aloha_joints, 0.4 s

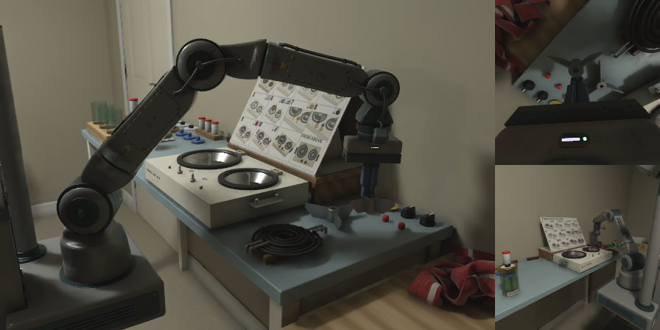R joints 27 35 -5 68 3 77 -88, 576 -302 90, -1 0 -100, -83 56 1, 1. Torso joints 379. Base. Camera -83 -899 412, 49 82 -29, 86 -51 0
[0.478, 0.616, -0.088, 1.192, 0.051, 1.344, -1.543, 0.01, 0.379, 0.000, 0.000, 0.000]

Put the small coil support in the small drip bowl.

[0.315, 0.388, -0.147, 1.440, 0.056, 1.330, -1.075, 0.00, 0.379, 0.000, 0.000, 0.000]
